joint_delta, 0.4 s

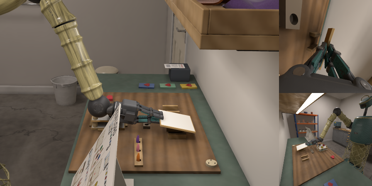R joints 116 -7 -11 95 0 57 -77, 990 -265 88, 98 -2 -19, 19 -1 98, 7. Torso joints 655. Base. Camera 867 -1416 660, 4 92 -38, 100 -4 2

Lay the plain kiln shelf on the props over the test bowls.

R530480504574542663489493 B500500500
